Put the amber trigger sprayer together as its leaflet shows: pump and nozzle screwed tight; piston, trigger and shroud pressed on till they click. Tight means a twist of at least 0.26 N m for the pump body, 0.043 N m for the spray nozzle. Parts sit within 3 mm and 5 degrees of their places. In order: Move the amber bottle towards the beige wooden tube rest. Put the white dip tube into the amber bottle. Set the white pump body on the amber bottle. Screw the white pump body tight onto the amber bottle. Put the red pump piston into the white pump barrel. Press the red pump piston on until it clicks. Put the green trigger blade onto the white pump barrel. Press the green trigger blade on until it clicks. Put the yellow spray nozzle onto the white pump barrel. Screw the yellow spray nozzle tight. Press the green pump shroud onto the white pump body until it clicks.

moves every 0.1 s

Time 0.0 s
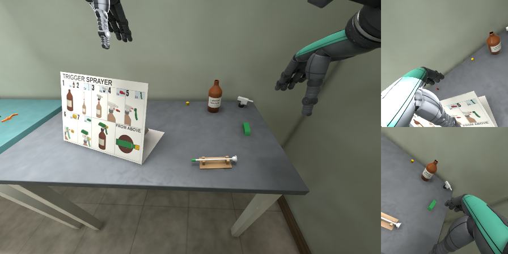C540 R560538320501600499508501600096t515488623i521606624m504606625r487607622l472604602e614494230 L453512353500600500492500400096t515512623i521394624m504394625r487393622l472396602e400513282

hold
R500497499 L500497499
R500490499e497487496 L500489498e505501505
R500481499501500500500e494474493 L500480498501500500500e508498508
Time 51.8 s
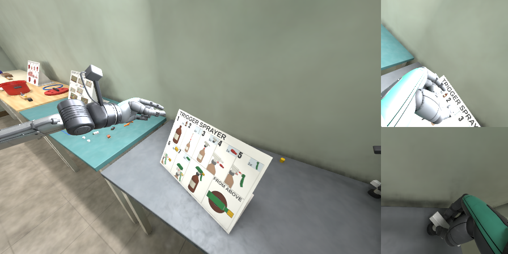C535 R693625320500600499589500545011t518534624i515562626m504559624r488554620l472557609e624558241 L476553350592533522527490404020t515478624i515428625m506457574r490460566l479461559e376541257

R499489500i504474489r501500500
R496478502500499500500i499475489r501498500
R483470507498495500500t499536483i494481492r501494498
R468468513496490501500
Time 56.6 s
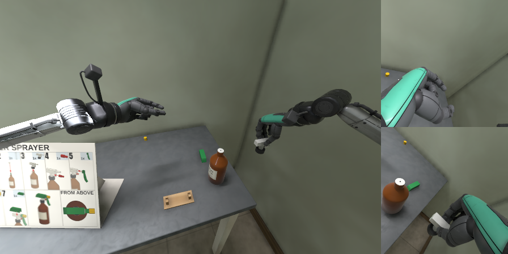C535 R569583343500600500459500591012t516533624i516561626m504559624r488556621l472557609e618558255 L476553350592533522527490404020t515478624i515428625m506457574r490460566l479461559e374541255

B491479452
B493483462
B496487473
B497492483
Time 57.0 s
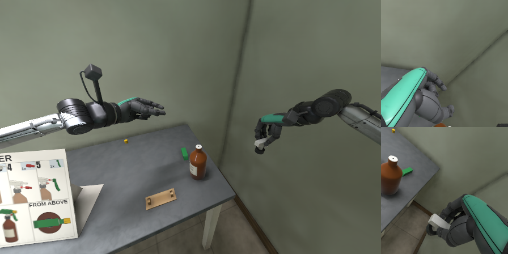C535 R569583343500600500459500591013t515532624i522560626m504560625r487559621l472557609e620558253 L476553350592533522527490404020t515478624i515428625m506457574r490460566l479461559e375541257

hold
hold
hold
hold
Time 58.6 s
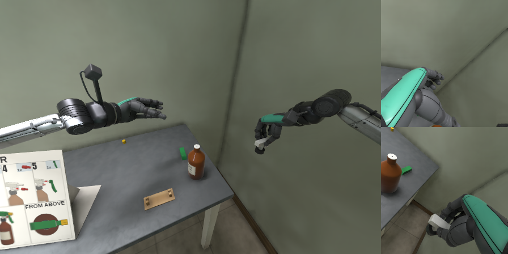C535 R569583343501600499459501591013t515532624i522560626m505560625r487559621l472557609e621558252 L476553350592533522527490404096t515512623i520395624m504401626r487404623l472409608e376541257

Lm500491499r500485498l500481494
Lt500499500i500503501m500500499r500497498l501496498
R500498498500497500500 L504502505498501501500t500495501i500505501m500504500r500501499
R501496497499492500500 L510506511495503502500i500505501m500501500
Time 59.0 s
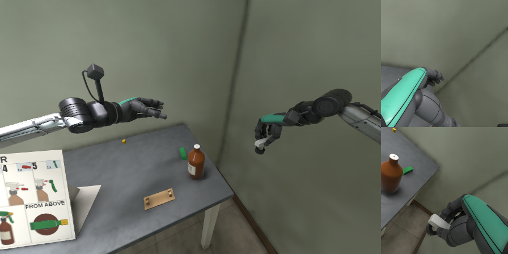C535 R569583342501600499457501590013t515532624i522560626m505560625r487559621l472557609e621558252 L477553351592534521526489404095t515509624i521399625m504399625r488398622l472400605e377541258

R502493495498486500500 L521511520490506503500t500497501m500501500
R503491492497481499500 L530515528486508504500
R502488490496476499500 L539519525485513502500
R500486490495474500500 L544523515485516498500
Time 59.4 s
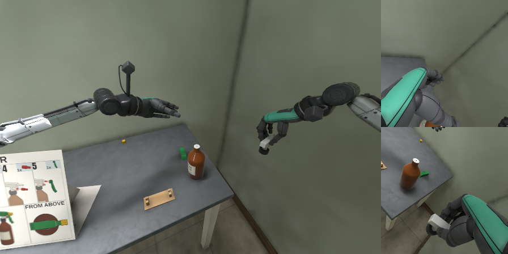C535 R570579339502600495433505574013t515532624i522560626m505560625r487559621l472557609e620557253 L490560359592539500512471405093t515507624i521400625m504399625r488399622l472400605e385544274

R495484489495473501500 L535529498491517492500
R491483489494472501500 L520535482501516485500
R486483489494474501500 L502541478508512482500
R482483491494476501500 L490544483510507483500
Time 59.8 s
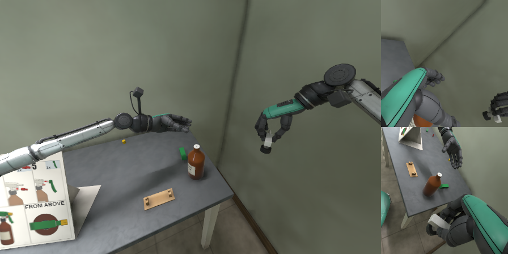C535 R566572334504599488411509544013t515532624i522560626m505560625r487559621l472557609e616557261 L497574353596521480487473405093t515507624i521400625m504399625r488399622l472400605e390555278

R480483493494478501500 L483547489511503486500e501551472
R475482495493477502500 L481551494511502487500e509557471
R467482495492475503500e475488533 L481554498510501488500
R457481497492474505500e473479534 L480556500509501490500
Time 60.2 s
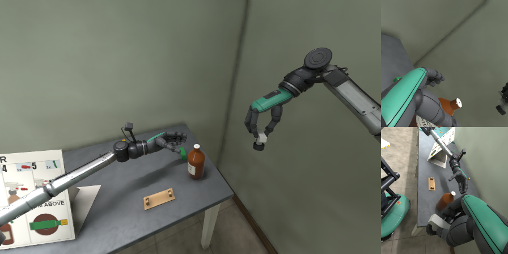C535 R555565332506598480401508510013t515532624i522560626m505560625r487559621l472557609e607555273 L490594351598507480480489403093t515507624i521400625m504399625r488399622l472400605e393577267

R450479500493475506500e469475534 L483552501508500491500e535551478
R444482503495478506500e463477533 L493545500507500493500e537543484
R441487507497481506500e458482531 L504535498505500495500
R441493512501484507500t504535483r501495498 L511518497
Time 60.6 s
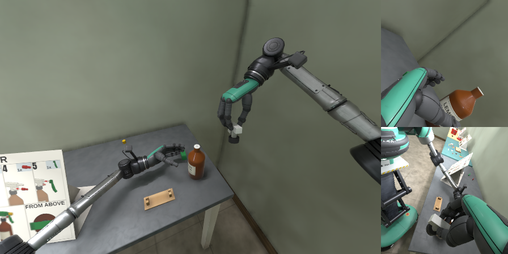C535 R532559334504597475402499479013t515532624i522560626m505560625r488559621l472557609e593545287 L488611351598500479479500402093t515507624i521400625m504399625r488399622l472400605e407594260

R443500516505486507500 L512507497
R447507520510490505500 L508501498500500500500
R454514522513493504500
R467520520513496502500
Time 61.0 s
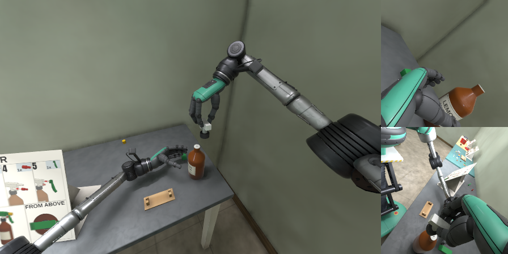C535 R511562343500599488406496465013t515532624i522560626m505560625r488559621l472557609e575543295 L491612350598500479479500402093t515507624i521400625m504399625r488399622l472400605e409596260

R479523516511498501500
R490521510508499501500
R497516504
R501508501
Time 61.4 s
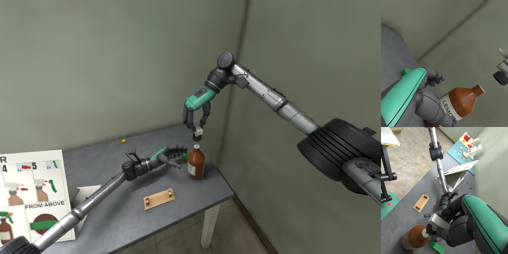C535 R507570346500600497407499463013t515532624i522560626m505560625r488559621l472557609e572546295 L491612350598500479479500402093t515507624i521400625m504399625r488399622l472400605e409596260

R501503500
hold
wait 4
R501499499
hold
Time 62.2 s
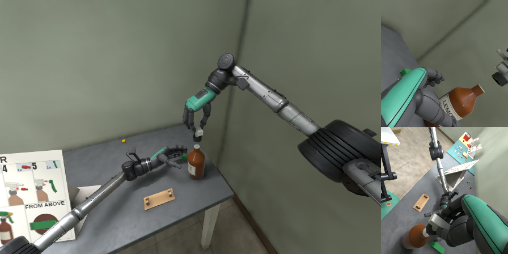C535 R507570346500600497407499463013t515532624i522560626m505560625r488559621l472557609e573547295 L491612350598500479479500402093t515507624i521400625m504399625r488399622l472400605e409596260

hold
L501500499
Rt505535484i498476489 L506500498
L513500497
L520499495
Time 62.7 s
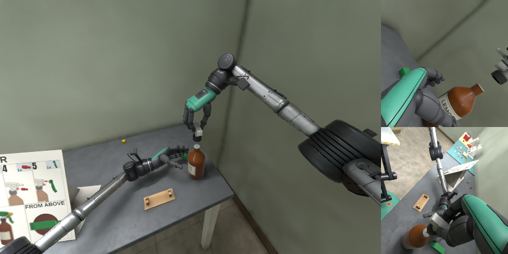C535 R507570346500600497407499463012t516532624i516561625m504559624r488556620l472557609e573547295 L494612350598500479479500402093t515507624i521400625m504399625r488399622l472400605e410596260

Ri504477490r500499500 L525499494
L524500495
Rt502535484 L521500495
Rt501534484m500494498r500498500 L515499496
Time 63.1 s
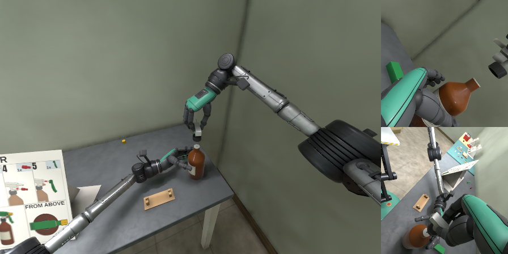C535 R507570346500600497407499463012t517533624i516561625m504559624r488556620l472557609e573547295 L503612348598500479479500402093t515507624i521400625m504399625r488399622l472400605e413598260

L511499497
L506500499
hold
Rt500534484i504475489m501493497r500497499 L500500500
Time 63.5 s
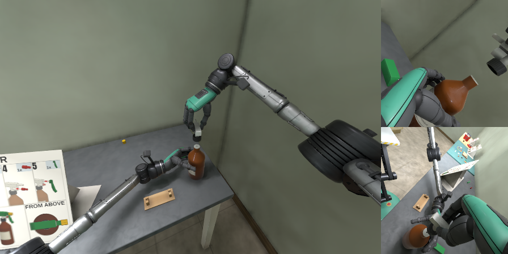C535 R507570346500600497407499463012t517533624i516561625m503559625r488555621l472557609e573547295 L506612347598500479479500402093t515507624i521400625m504399625r488399622l472400605e415599260

Lt500497500i500504500m500504500r500502500l500502501
Lt500495500i500506500m500506500r500504500l500503502
Li500505500m500506500r500504500
Lt500496500i500506500m500506500r500504500l500504502
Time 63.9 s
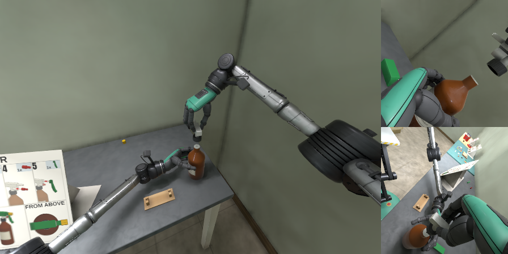C535 R507570346500600497407499463012t517533624i519561626m504559625r488556621l472557609e573547295 L506612347598500479479500402082t515502625i521406625m504405625r488402622l472404607e415599260

Lt500496500i500506500m500506500r500504500l500505502
Rt499534484r500495498 Lt500496500i500506500m500505500r500504500l500505502
Lt500496500i500506500m500505500r500505500
Lt500499500i500501500m500505500r500505500l500506501
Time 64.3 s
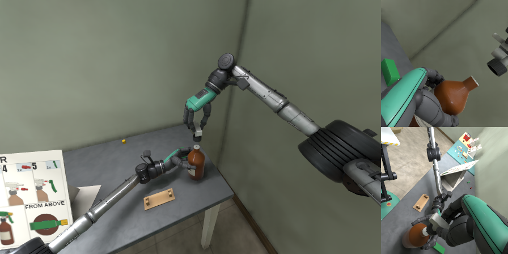C535 R507570346500600497407499463012t516533624i519561626m504559625r487556621l472557609e573547295 L506612347598500479479500402072t515499624i521412625m504411625r488408622l472409609e414599260

Lt500501500m500505500r500505500
Lt500485500i500508500m500503500r500508500l500504500
Lt501469498i500516499m500506499
Lt502457494i500521498m500509499
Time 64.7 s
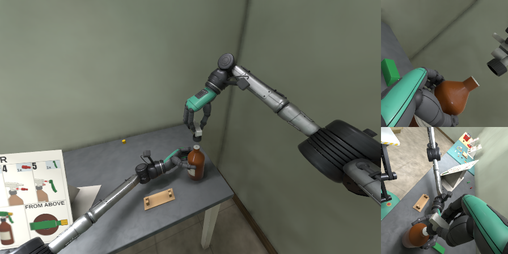C535 R507570346500600497407499463012t516533624i519561626m504559625r487556621l472557609e573547295 L506612347598500479479500402069t515497624i521413625m504413625r488414622l472416609e414599260

Rt498533484 Lt502459494m500510499r500505500
Lt502459493i499523497m500513498l500502500
hold
Li500524497
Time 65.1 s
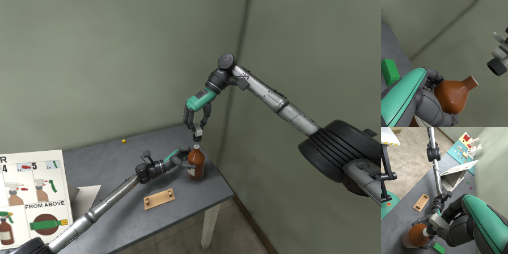C535 R507570346500600497407499463012t515532624i519561626m504559625r487556621l472557609e573547295 L506612347598500479479500402068t516496625i520413625m504413625r487414622l472416609e415599260

Ll500502500
R500501499
R500505500m501494497r501494497
R500510500
R500513500501500500500
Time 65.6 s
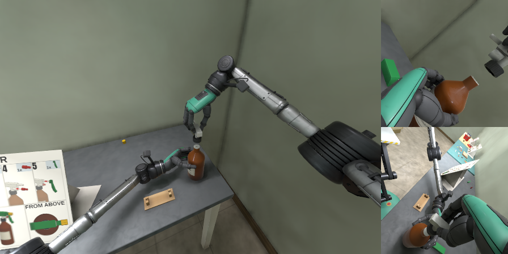C535 R507572346500600497407499463013t515532624i519561626m504559625r487556621l472557609e573548295 L506612347598500479479500402068t516496625i521413625m504413625r487414622l472417609e415599260

R500515500
R500514500501500501500e505505498
R500511500 Lt500459493r501506499l500502500
hold
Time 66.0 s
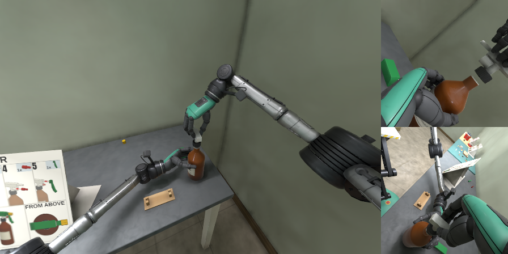C535 R507578346499600498407499463013t515532624i519561625m504559625r487556621l472557609e575550294 L506612347598500479479500402068t516496625i521413625m504413625r488414622l472417609e415599260

hold
hold
R499500500
R499502500t498534484m500494498
R498504500499500500500
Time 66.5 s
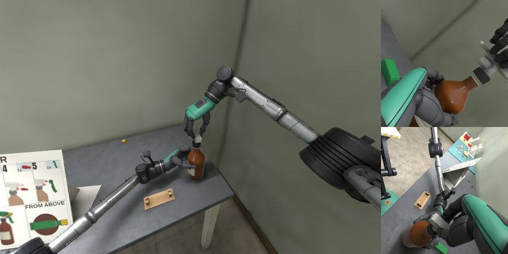C535 R507579347499600498407498463013t515532624i519561625m504559625r487556621l472557609e574551294 L506612347598500479479500402068t516496625i521413625m504413625r488414621l472417609e415599260

hold
R499502500
R500502500
R500503500
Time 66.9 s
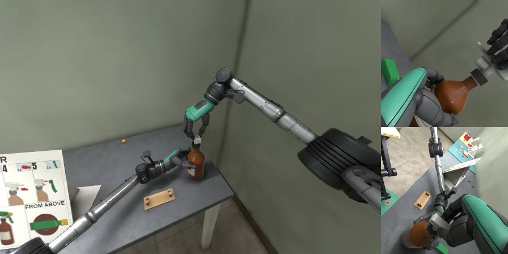C535 R506580347499600498407498463013t514532624i519561625m504560625r487557621l472557609e574551294 L506612347598500479479500402068t516496625i521413625m504413625r488414621l472417609e415599260

R501502500 Lt499459493r500506500l501502500
R501503500
R501505500
R500500500
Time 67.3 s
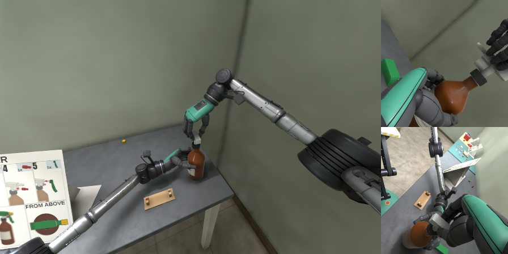C535 R506580347499600498407498463013t514532624i519561625m504560625r487557621l472557609e574552294 L506612347598500479479500402068t515496625i521413625m504413625r488414622l473417609e415599261

Rt498533485r501492496
R501500501
hold
hold
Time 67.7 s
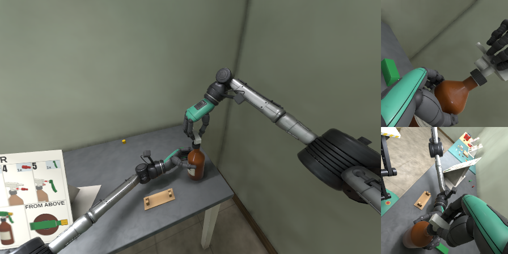C535 R507580347499600498407498463013t514532624i519560625m504559625r487557621l472557609e574551294 L506612347598500479479500402068t515496625i521414625m504413625r488414622l473417609e415599260

R500500500
hold
R500498500
R500497500
R500497500
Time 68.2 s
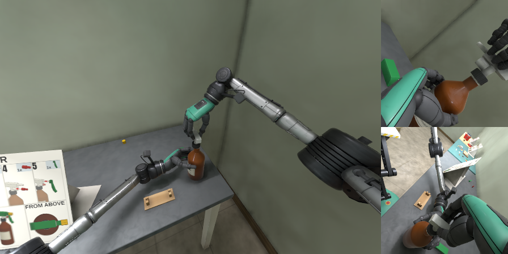C535 R507579347499600498407498463013t514532624i519560625m504559625r487557621l472557609e574551294 L506612347598500479479500402068t515496625i521414625m504413625r488414622l473417609e414599260

R500498500
hold
Lm501513498l499502501
hold
R500501499500500499500
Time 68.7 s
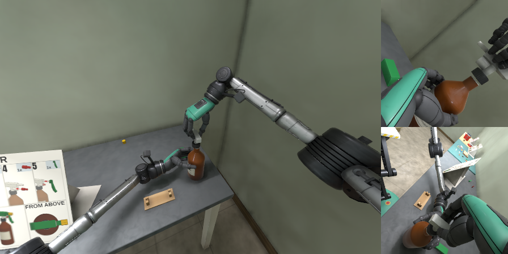C535 R507579347499600498407498463013t514532624i519560625m504559625r487557621l472557609e574551294 L506612347598500479479500402068t515496625i521414625m504413625r488414622l472417609e415599260

R500502498500500498500
R500502498
R500502499
R500503499
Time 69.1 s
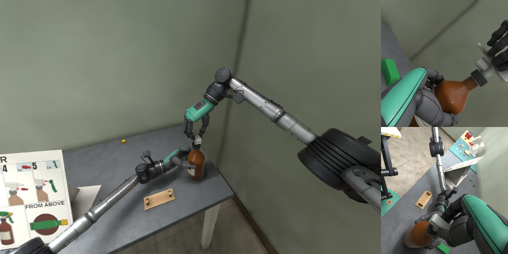C535 R507580346501600498407500463013t514532624i519560625m504559625r487557621l472557609e574551294 L506612347598500479479500402068t515496625i521414625m504413625r488414622l472417609e414599260

R500503499
R500504500
R500500501
hold
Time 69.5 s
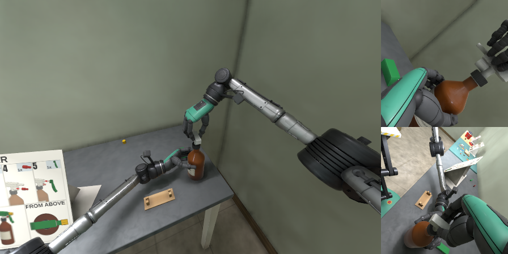C535 R507580346501600498407500463013t514532624i519560625m504559625r487557621l472557609e574551294 L506612347598500479479500402068t515496625i521414625m504413625r488414622l472416609e415599261

hold
hold
R500500499
hold
R501499500
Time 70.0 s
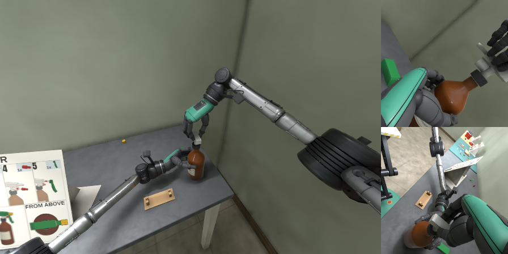C535 R507580346501600498407500463013t514532624i519560625m504559625r487557621l472557609e574551294 L506612347598500479479500402068t515496625i521414625m504413625r488414622l472416609e414599260

R501497500
R500496500
Rt500534485i501477490m500495498r501492496
Li499523497l501503500
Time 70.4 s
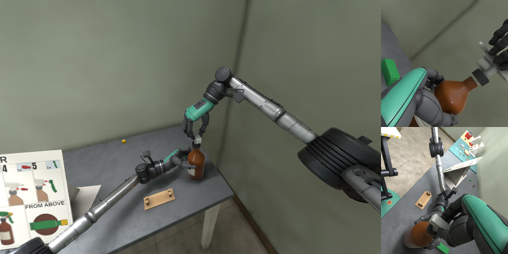C535 R507579346501600498407500463013t514532624i520560625m504559625r487557621l472557609e574551294 L506612347598500479479500402068t515496625i521414625m504413625r488414622l472416609e414599260

Ri500479491
Rt500535484i498482492
R500500500
R500502500502500499500
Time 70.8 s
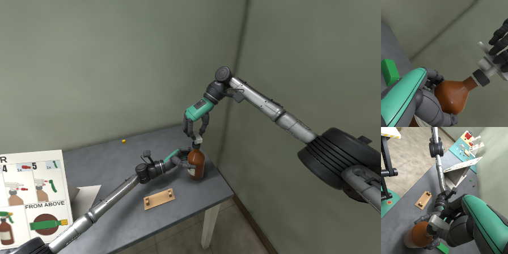C535 R507579346501600498407500463013t514531624i522559625m504559625r487558621l472557609e574551294 L506612347598500479479500402068t515496625i521414625m504413625r488414622l473417609e414599260

R500503500
R501503500
R501502500
R500503500
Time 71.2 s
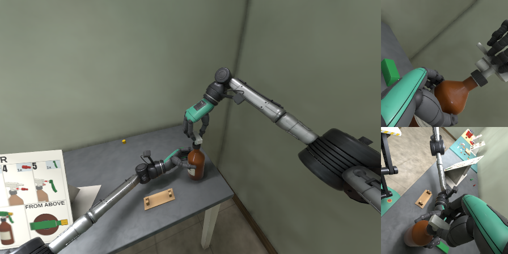C535 R507580346501600499407501463013t514531624i522559625m504559625r487558621l472557609e574551294 L506612347598500479479500402068t515496625i521414625m504413625r488414622l473417609e415599260

R500504500t502535484m500496499
R500500500
hold
hold
